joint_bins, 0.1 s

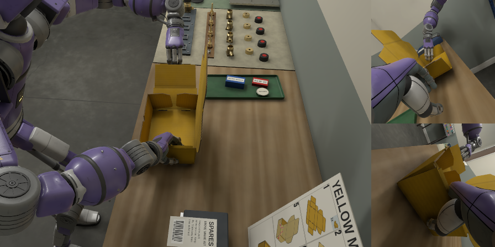R joints 115 57 -109 109 100 -16 -68, 525 -103 30, 53 15 -83, -10 99 12, 4, tips 15 39 122, 21 58 124, 4 58 124, -12 58 121. L joints 80 71 -53 87 132 -73 -81, 471 288 87, 3 -30 -95, -11 95 -31, 34, tips 15 -23 125, 21 -71 125, 3 -71 125, -13 -72 122. Torso joints 367. Base. Camera 604 -723 813, -5 70 -71, 100 9 1

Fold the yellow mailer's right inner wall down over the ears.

128 128 128 128 128 128 128 0 128 128 128 128 128 128 128 128 128 128 128 128 128 128 128 128 128 128 128 89 128 128 128 128 128 128 128 128 128 128 128 128 128 128 128 128
